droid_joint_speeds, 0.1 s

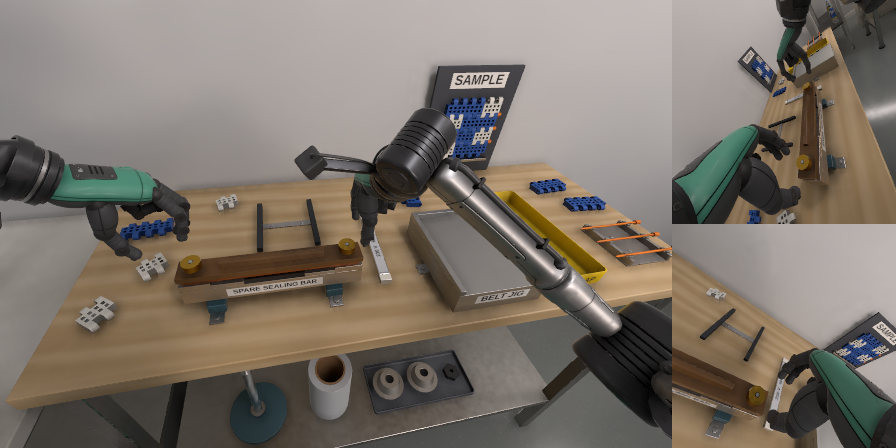R joints 52 36 -36 121 28 -103 53, 517 -147 982, 7 2 -100, 99 -14 7, 45, tips 15 17 124, 24 77 125, 6 77 125, -10 40 66, -21 39 60. L joints 51 46 -25 109 80 -80 -23, 511 158 1001, 11 -8 -99, -46 88 -12, 46, tips 15 -16 124, 24 -77 125, 7 -77 125, -10 -41 66, -21 -39 60. Torso joints 235. Base. Head -12 31. Camera 148 -18 1298, 76 -17 -63, -20 -98 3

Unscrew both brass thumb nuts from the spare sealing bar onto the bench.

[0.17, -0.30, -0.21, -0.26, -0.16, -0.27, 0.19, 0.53, 0.000, 0.000, 0.000, 0.000, 0.000, 0.000, 0.000, 0.000, 0.000, 0.000, 0.000, 0.000, 0.000, 0.000, 0.000, 0.27, -0.27, -0.23, -0.46, 0.24, -0.33, -0.69, 0.52, 0.000, 0.000, 0.000, 0.000, 0.000, 0.000, 0.000, 0.000, 0.000, 0.000, 0.000, 0.000, 0.000, 0.000, 0.000, 0.000, 0.000, 0.000, 0.00, 0.00, 0.00]
